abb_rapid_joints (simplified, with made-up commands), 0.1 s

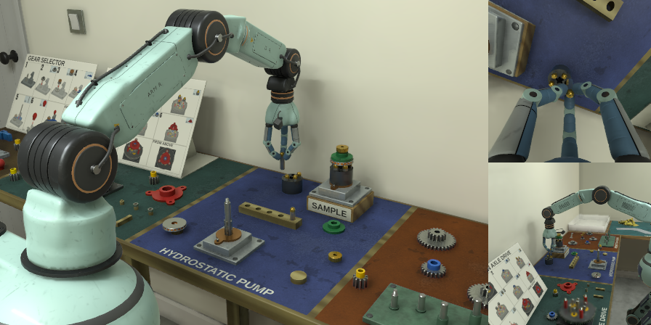R joints -2 53 55 0 64 -84, 649 24 113, 0 0 -100, 6 100 0, 8, tips 0 -12 146, 11 6 146, -9 5 146. Torso joints 283. Base. Camera -508 -736 657, 73 57 -38, 60 -80 -3
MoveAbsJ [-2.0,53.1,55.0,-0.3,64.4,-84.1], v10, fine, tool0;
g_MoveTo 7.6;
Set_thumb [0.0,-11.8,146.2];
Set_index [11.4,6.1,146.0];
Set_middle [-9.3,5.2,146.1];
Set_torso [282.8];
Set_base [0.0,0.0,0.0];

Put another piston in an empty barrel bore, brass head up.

MoveAbsJ [-2.3,57.9,47.1,-0.3,67.1,-84.3], v400, fine, tool0;
g_MoveTo 0.0;
Set_thumb [0.0,-1.9,141.1];
Set_index [-1.5,-1.3,138.2];
Set_middle [3.4,-1.9,138.0];
Set_base [-0.1,-0.1,0.0];
